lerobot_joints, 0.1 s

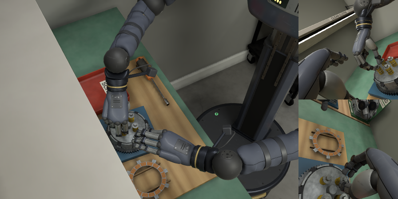R joints 31 36 -30 88 54 -64 -16, 591 -230 117, 0 0 -100, 80 60 0, 15, tips 18 32 124, 23 61 125, 5 63 126, -10 41 57, -22 41 52. L joints 45 10 -46 63 104 -45 -71, 610 -92 185, 15 -60 -78, -19 76 -62, 96, tips 15 12 123, 21 -106 124, 4 -106 125, -13 -107 122, -28 -104 102. Torso joints 858. Base. Camera 999 203 1117, -44 -36 -82, -63 78 0
{"right_j1.pos": 31.2, "right_j2.pos": 35.7, "right_j3.pos": -29.7, "right_j4.pos": 87.5, "right_j5.pos": 54.2, "right_j6.pos": -64.2, "right_j7.pos": -15.8, "right_grip.pos": 16, "right_thumb_x.pos": 17.8, "right_thumb_y.pos": 31.6, "right_thumb_z.pos": 124.4, "right_index_x.pos": 23.3, "right_index_y.pos": 60.7, "right_index_z.pos": 124.7, "right_middle_x.pos": 5.3, "right_middle_y.pos": 63.1, "right_middle_z.pos": 126.3, "right_ring_x.pos": -9.9, "right_ring_y.pos": 41.1, "right_ring_z.pos": 56.9, "right_little_x.pos": -22.2, "right_little_y.pos": 41.0, "right_little_z.pos": 52.2, "left_j1.pos": 45.0, "left_j2.pos": 10.5, "left_j3.pos": -46.2, "left_j4.pos": 63.3, "left_j5.pos": 103.5, "left_j6.pos": -45.4, "left_j7.pos": -71.2, "left_grip.pos": 100, "left_thumb_x.pos": 15.1, "left_thumb_y.pos": 12.0, "left_thumb_z.pos": 123.1, "left_index_x.pos": 21.1, "left_index_y.pos": -105.7, "left_index_z.pos": 124.2, "left_middle_x.pos": 4.0, "left_middle_y.pos": -106.2, "left_middle_z.pos": 125.3, "left_ring_x.pos": -12.5, "left_ring_y.pos": -106.9, "left_ring_z.pos": 121.5, "left_little_x.pos": -28.1, "left_little_y.pos": -104.4, "left_little_z.pos": 102.2, "t1.pos": 857.7, "forward.pos": 0.0, "left.pos": 0.0, "turn_left.pos": 0.0}

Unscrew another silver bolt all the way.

{"right_j1.pos": 26.2, "right_j2.pos": 30.6, "right_j3.pos": -26.6, "right_j4.pos": 95.2, "right_j5.pos": 27.9, "right_j6.pos": -69.8, "right_j7.pos": 18.1, "right_grip.pos": 17, "right_thumb_x.pos": 15.3, "right_thumb_y.pos": 32.1, "right_thumb_z.pos": 124.5, "right_index_x.pos": 23.3, "right_index_y.pos": 61.5, "right_index_z.pos": 125.2, "right_middle_x.pos": 6.4, "right_middle_y.pos": 61.1, "right_middle_z.pos": 125.3, "right_ring_x.pos": -9.9, "right_ring_y.pos": 40.0, "right_ring_z.pos": 64.6, "right_little_x.pos": -21.2, "right_little_y.pos": 38.5, "right_little_z.pos": 57.4, "left_j1.pos": 45.0, "left_j2.pos": 10.5, "left_j3.pos": -46.2, "left_j4.pos": 63.3, "left_j5.pos": 103.5, "left_j6.pos": -45.3, "left_j7.pos": -71.1, "left_grip.pos": 100, "left_thumb_x.pos": 15.1, "left_thumb_y.pos": 12.0, "left_thumb_z.pos": 123.1, "left_index_x.pos": 21.1, "left_index_y.pos": -105.7, "left_index_z.pos": 124.2, "left_middle_x.pos": 4.0, "left_middle_y.pos": -106.2, "left_middle_z.pos": 125.3, "left_ring_x.pos": -12.5, "left_ring_y.pos": -106.9, "left_ring_z.pos": 121.5, "left_little_x.pos": -28.1, "left_little_y.pos": -104.4, "left_little_z.pos": 102.2, "t1.pos": 857.3, "forward.pos": 0.1, "left.pos": -0.1, "turn_left.pos": 0.0}
